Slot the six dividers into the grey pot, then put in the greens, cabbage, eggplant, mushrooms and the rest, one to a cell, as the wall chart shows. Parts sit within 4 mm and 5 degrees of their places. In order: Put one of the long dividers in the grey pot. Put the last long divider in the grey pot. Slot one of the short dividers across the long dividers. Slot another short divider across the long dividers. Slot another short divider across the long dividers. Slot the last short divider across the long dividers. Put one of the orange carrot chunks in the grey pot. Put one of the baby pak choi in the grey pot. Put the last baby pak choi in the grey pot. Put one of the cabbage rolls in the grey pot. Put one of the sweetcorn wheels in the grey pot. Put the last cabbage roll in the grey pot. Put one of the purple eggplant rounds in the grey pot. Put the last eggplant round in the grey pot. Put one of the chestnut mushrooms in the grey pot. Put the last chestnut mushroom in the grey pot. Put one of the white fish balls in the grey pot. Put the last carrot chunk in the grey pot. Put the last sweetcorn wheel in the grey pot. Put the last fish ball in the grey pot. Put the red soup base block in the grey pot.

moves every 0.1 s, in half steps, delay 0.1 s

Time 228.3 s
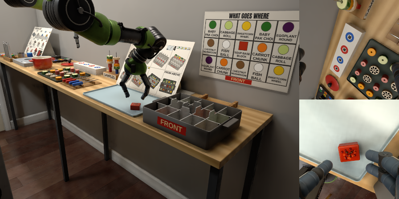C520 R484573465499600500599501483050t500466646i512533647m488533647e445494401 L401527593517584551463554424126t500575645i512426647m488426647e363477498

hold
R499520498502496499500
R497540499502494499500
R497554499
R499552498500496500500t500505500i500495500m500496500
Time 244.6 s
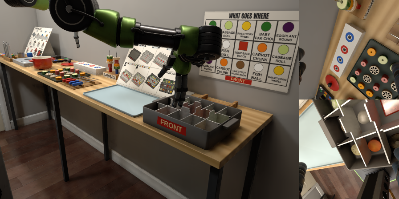C520 R515555433474589538536545418126t500425646i512574647m488574647e452494394 L401527593517584551463554424126t500575645i512426647m488426647e363477498

R497564499
R497570499
R496570498
R496564498
R498544497
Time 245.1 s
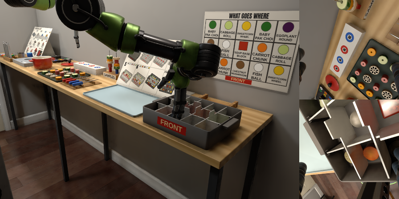C520 R515568433474589538536545418126t500425646i512574647m488574647e455493394 L401527593517584551463554424126t500575645i512426647m488426647e363477498

hold
R499510498
R499506498
R497506499
R498506501
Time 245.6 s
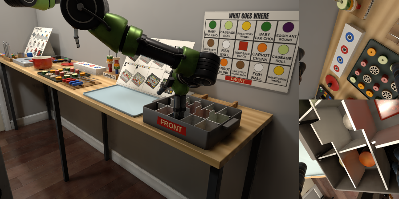C520 R515572433474589538536545418126t500425646i512574647m488574647e458493394 L401527593517584551463554424126t500575645i512426647m488426647e363477498

R501504502
R504504502
R507504503i500499500
R509502504
R507502503
